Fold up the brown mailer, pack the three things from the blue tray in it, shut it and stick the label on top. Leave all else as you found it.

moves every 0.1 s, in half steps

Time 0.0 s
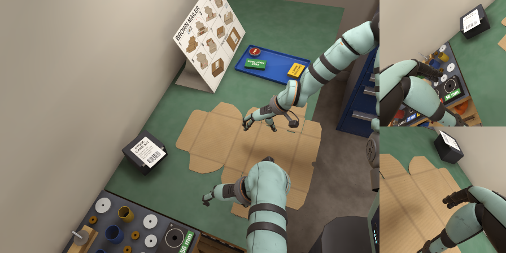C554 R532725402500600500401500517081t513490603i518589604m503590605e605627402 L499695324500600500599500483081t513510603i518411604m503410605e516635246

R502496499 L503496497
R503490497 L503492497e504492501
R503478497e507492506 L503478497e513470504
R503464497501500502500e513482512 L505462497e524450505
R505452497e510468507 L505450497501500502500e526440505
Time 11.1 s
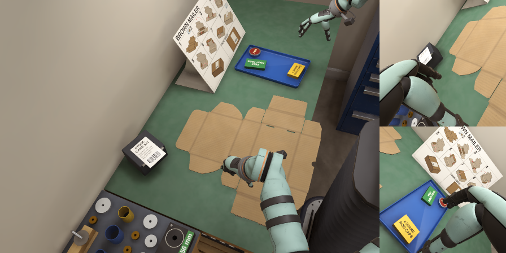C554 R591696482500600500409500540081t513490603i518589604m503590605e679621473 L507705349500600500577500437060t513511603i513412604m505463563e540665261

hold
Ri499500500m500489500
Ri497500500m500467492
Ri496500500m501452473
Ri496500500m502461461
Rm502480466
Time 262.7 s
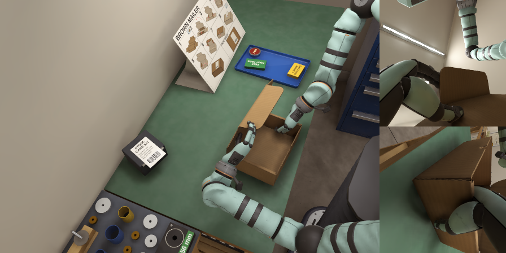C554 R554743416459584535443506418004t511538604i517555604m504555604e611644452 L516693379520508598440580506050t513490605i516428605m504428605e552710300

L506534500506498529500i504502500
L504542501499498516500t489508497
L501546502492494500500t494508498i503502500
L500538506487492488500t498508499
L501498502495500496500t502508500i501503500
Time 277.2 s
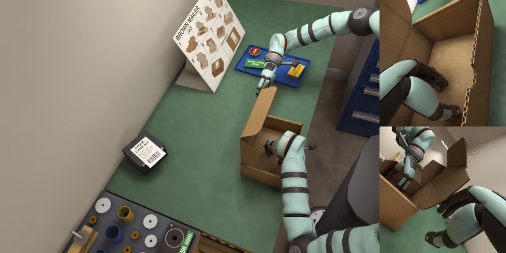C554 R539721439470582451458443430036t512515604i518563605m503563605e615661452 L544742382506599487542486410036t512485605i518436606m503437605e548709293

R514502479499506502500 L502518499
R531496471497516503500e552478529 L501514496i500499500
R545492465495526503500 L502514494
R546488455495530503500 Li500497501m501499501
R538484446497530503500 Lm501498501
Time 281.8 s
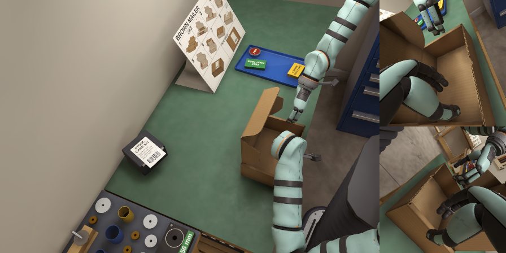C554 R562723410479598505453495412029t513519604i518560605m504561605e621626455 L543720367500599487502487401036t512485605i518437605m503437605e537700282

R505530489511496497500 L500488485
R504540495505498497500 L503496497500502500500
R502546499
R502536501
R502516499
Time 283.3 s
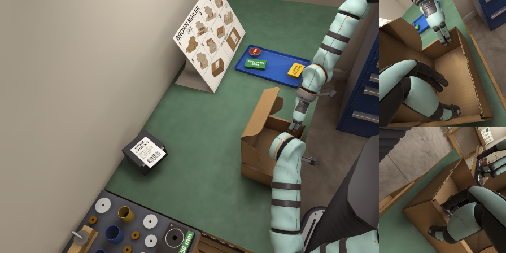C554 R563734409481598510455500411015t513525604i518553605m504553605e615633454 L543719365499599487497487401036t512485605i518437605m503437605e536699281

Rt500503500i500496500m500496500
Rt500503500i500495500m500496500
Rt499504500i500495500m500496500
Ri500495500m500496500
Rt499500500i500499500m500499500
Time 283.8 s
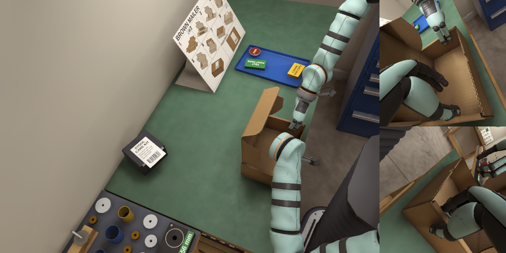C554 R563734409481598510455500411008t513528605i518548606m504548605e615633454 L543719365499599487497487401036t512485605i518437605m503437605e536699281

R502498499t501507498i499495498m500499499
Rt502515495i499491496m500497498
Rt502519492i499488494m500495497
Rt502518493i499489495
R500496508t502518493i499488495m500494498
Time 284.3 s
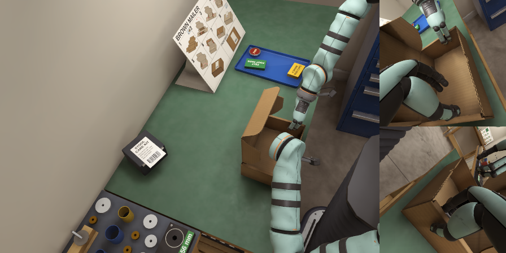C554 R563734409481598510455500411005t513530604i517547605m504548605e615633454 L543719365499599487497487401036t512485605i518437605m503437605e536699281

R495496524
R490498541500498500500
R487498561
R484496572500498500500
R483496574
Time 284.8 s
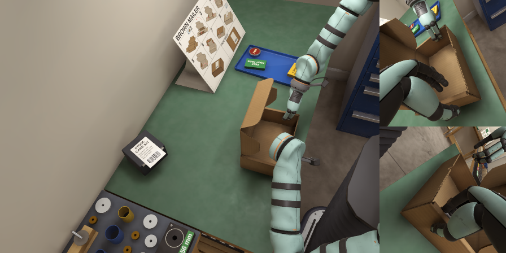C554 R559734422481598509456500410005t512530604i517546605m504548605e618633455 L543719365499599487497487401036t512485605i518437605m503437605e536699281

R483496574500498500500
R484496572
R484496572502498501500
R484496572
R485498560
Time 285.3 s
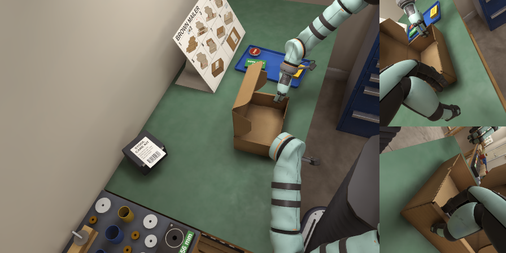C554 R554734443481598509458500409005t512530604i517546605m504548605e618637456 L543719365499599487497487401036t512485605i518437605m503437605e536699281

R492496537
R497496518502500501500
hold
hold
R501498496500500500500
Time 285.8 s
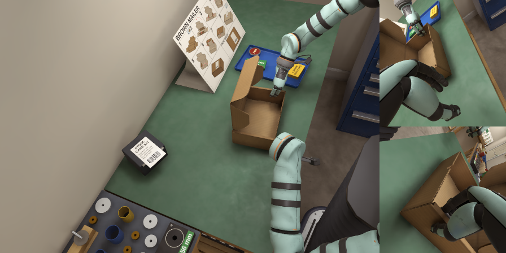C554 R552734449480598509458500409005t512530604i517546605m504548605e618638455 L543719365499599487497487401036t512485605i518437605m503437605e536699281

hold
hold
hold
Rt504518493m500493496
R503494497
hold
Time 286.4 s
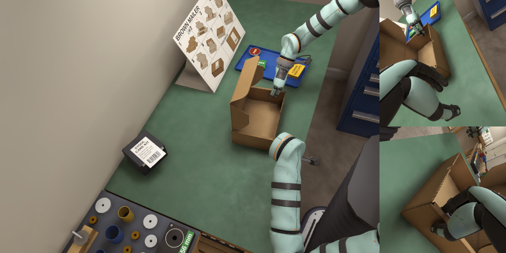C554 R552734449480598509458500409005t512530604i517546605m503548605e618638455 L543719365499599487497487401036t512485605i518437605m503437605e536699281

hold
hold
R502496499t502509497i500494498m500497499 L485498485504486495500
R502494499t499500500i500499500m500500501 L469498470509472492500
R503492497t500499500i500501500m500501500 L464496465509468492500
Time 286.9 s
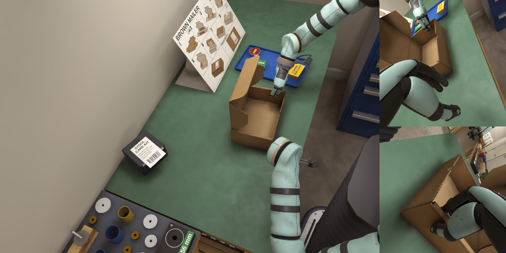C554 R553734449480598509458500409006t512529604i517547605m503548605e618638455 L540719363504599490507489401036t512485605i518437605m503437605e537699276

R503490497t500499500i500502500m500502500 L464496465509468490500
R501476496t500499499m500502499 L464498467511468491500e523510457
R502458499t500498500i500503500m500503500 L466498467510468493500e526512460
R503448503t501492500i500509500m500508500 L466496465509468492500e523508463
R506446510t501487500i500514500m500513500e518474503 L468496466509468492500
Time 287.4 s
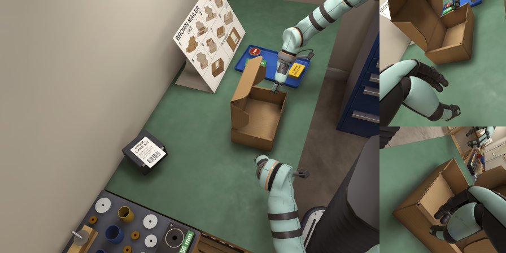C554 R553726449480598509458500409015t512525604i517552605m503553605e620632456 L530718354514599502537497407036t512485605i518437605m503437605e543701263

R512456524t501483500i500518500m500517500 L468498468509468492500
R519472537t500482500i501519500m501518500 L466498467509468492500
R518488540t500485500i501516500m501515500 L466498467509468490500
R514500537e514520508 L466498467509468490500e513502485
R509502519m500505500e510520507 L468500468509468492500e525508478
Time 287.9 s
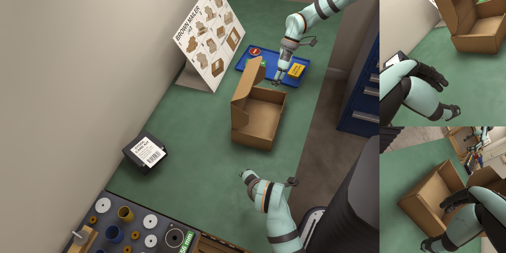C554 R556720457480598509458500409059t512503604i518576606m504575605e625631458 L521718346520597515561499421036t512485605i518437605m503437605e549702255

L469498468510468493500
R502496501 L473496471508474494500
L479500478505480495500
L489500487503488497500
hold
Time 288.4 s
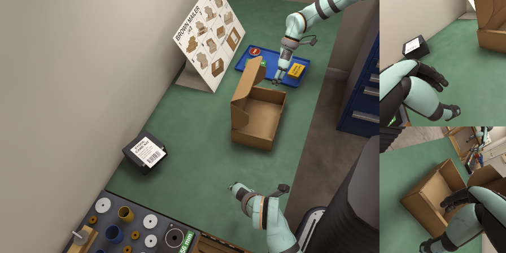C554 R557720459480598509458500409065t512501604i518578606m504578605e626632458 L514718339521594527578500438036t512485605i518437605m503437605e555703251

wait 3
L502496499
hold
L502496499
hold
L502496499
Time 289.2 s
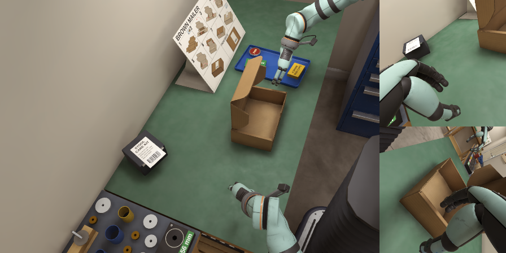C554 R557720459480598509458500409065t512501604i518578606m504578605e626632458 L514718339521594527579500438036t512485605i518437605m503437605e554703250

hold
hold
B501497502
B505487507
R502498501 B511474513
B516462519
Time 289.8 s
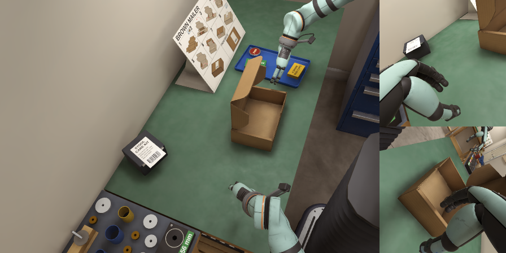C554 R555719461480598509460501408065t512501604i518578605m504578605e624632464 L515718341521594528580500440036t512485605i518437605m503437605e557703255

B520453523
B522448525
B523447526
B521451525
B518458522
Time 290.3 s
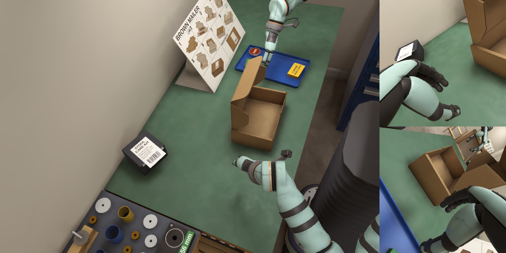C554 R547721486479598506469499405065t512501604i518578605m504578605e616632493 L519718363518594529585500448036t512485605i518437605m503437605e569703278

B513468516
B508480510
hold
hold
hold
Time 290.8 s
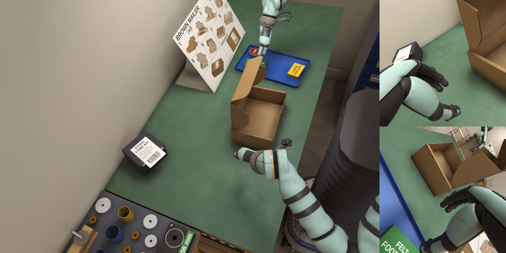C554 R544720493479598506472500404065t512501604i518578605m504578605e613631502 L520718368517594530587500450036t512485605i518437605m503437605e573703286

hold
hold
hold
hold
hold
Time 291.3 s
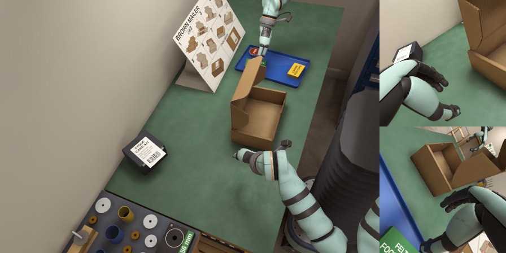C554 R544721493479598506472500404065t512501604i518578605m504578605e613632502 L519718368517594530587500450036t512485605i518437605m503437605e573703286

hold
hold
R500520515503500511500
R499544533507502521500
R501552540508502523500
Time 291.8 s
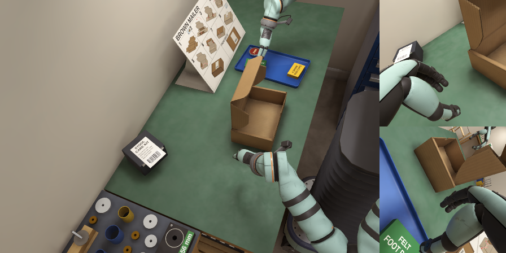C554 R543725496472596508472500404065t512501604i518578605m504578605e615637504 L520718367517594530587500450036t512485605i518437605m503437605e573703286

R499550539507502525500
R500542531507502521500
R502530521506502516500
R501516511
R501502502
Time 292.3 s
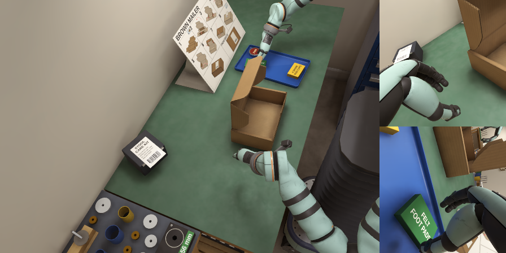C554 R542736504457589513470500404065t512501604i518578605m504578605e619648506 L520718368517594530587500450036t512485605i518437605m503437605e573703286

R502498499502500501500
hold
hold
R500514500
R498530499
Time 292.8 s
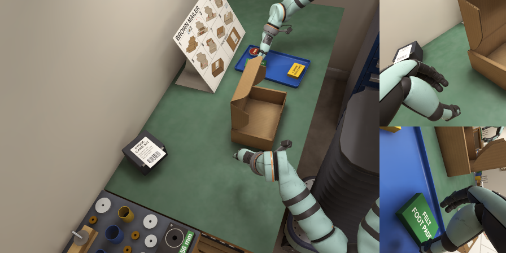C554 R542737504457589514470501404065t512501604i518578605m504578605e619650506 L520718368517594530587500450036t512485605i518437605m503437605e573703286

R499532498
R501528498
hold
R502502499
hold
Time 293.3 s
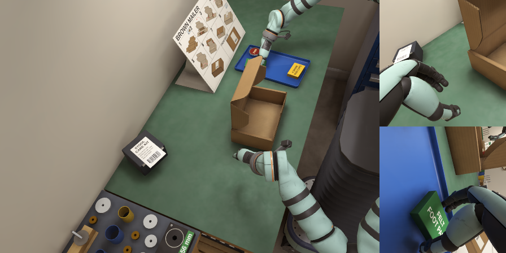C554 R542744504457589514471501404065t512501604i518578605m504578605e617655504 L520718368517594530587500450036t512485605i518437605m503437605e573703286

hold
Rt500504500i500498500m500497500
Rt500506500i500496500m500495500
Rt500506500i500496500m500495500
Rt500506500i500496500m500495500
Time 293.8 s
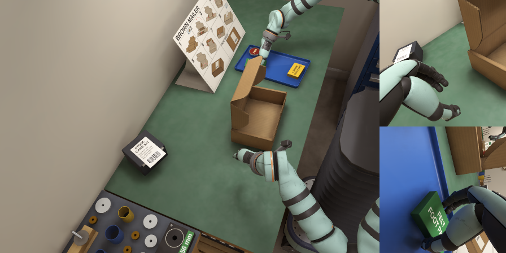C554 R542744504457589514470501404055t513506604i518574605m504573605e617655504 L520718368517594530587500450036t512485605i518437605m503437605e573703286

Rt500505500i500496500m500495500
Rt500505500i500496500m500495500
Rt500500501i500495500m500499500
Rm500501500
Rt500503500i500499500m500499500
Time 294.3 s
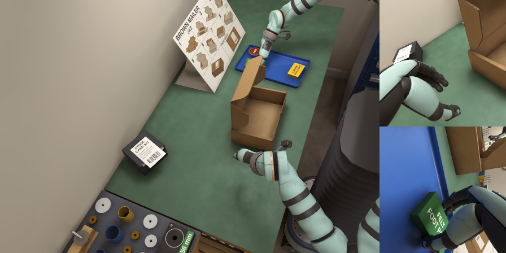C554 R542744504457589514470501404051t513507605i518570606m504571605e617655504 L520718368517594530587500450036t512485605i518437605m503437605e573703286

Rt501509499i500498500m500497500
Rt501513499i500496500m500496500
Ri500494499m500496499
R502492499t500511499i500492499m500495499
R504468493
